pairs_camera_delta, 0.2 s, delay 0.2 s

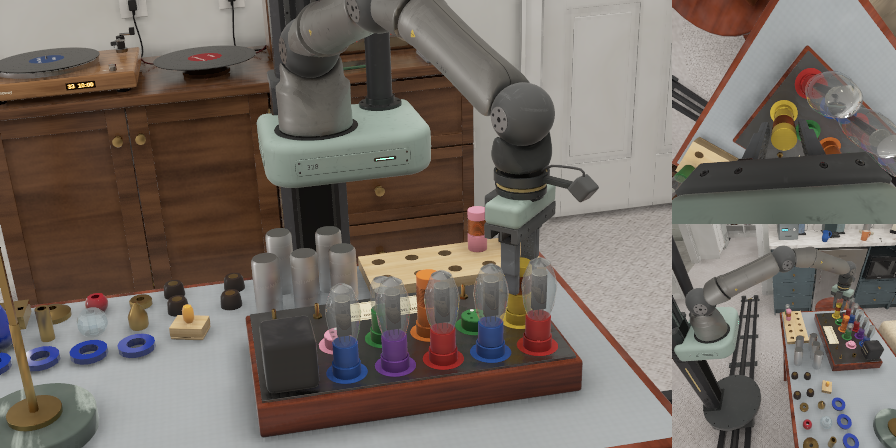R 244 70 1217, 6 92 39, -60 35 -72, 41. Base. Camera 675, -7 -92 -39

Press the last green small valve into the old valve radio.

position x=-4 y=-78 z=-22 rotation rx=-0.1 ry=+0.0 rz=-0.1 | base forward=+0 left=+0 turn_left=+0.0
